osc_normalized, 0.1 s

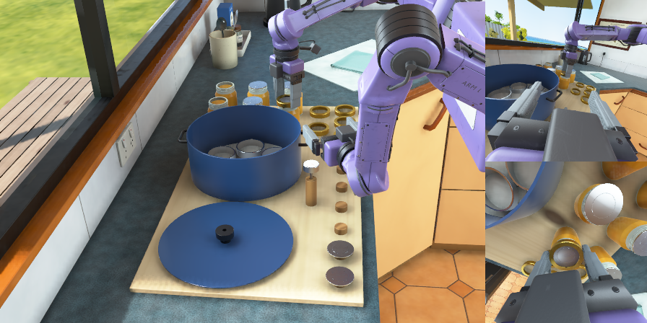R 504 -341 113, 0 0 -100, 61 -79 0, 62. L 409 -22 187, 31 -95 0, -95 -31 0, 94. Base. Camera 481 1163 817, 9 -85 -51, -100 -7 -6

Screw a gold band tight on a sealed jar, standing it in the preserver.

[0.001, 0.000, -0.002, 0.001, -0.002, -0.330, -0.08, 0.000, 0.000, 0.000, 0.000, 0.000, 0.000, -1.00, 0.000, 0.000, 0.000]
